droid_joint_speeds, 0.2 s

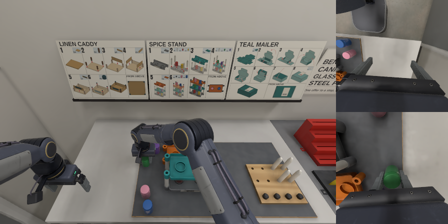R joints -31 77 2 62 -23 54 48, 515 121 43, 0 0 -100, 0 100 0, 41. L joints -9 -1 -30 124 -25 52 -7, 298 349 217, 0 0 -100, 0 100 0, 110. Torso joints 586. Base. Head 0 41. Camera 57 2 788, 75 0 -66, 0 -100 0

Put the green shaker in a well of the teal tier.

[-0.04, -0.17, 0.02, 0.05, 0.03, 0.13, -0.01, 0.99, 0.00, 0.00, 0.00, 0.00, 0.00, 0.00, 0.00, 0.00, 0.000, 0.000, 0.000, 0.00, 0.00, 0.00]
